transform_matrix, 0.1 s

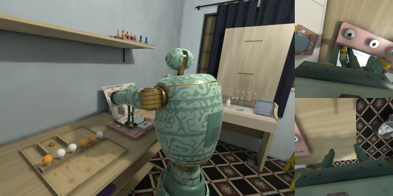R 457 -305 144, 0 -1 -100, 34 -94 1, 62. L 579 12 53, 0 0 -100, -95 -32 0, 30. Base. Camera -356 683 500, 71 -65 -26, -67 -74 5
right matrix: 0.940 0.340 0.003 0.457 0.340 -0.940 -0.006 -0.305 0.001 0.007 -1.000 0.144; gripper: 0.062
left matrix: 0.324 -0.946 0.003 0.579 -0.946 -0.324 -0.001 0.012 0.002 -0.002 -1.000 0.053; gripper: 0.030
base: 0.000 0.000 0.000

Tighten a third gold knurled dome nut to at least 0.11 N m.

right matrix: 0.940 0.340 0.003 0.457 0.340 -0.940 -0.006 -0.305 0.000 0.007 -1.000 0.144
left matrix: 0.726 -0.687 0.002 0.579 -0.687 -0.726 0.000 0.012 0.002 -0.001 -1.000 0.053
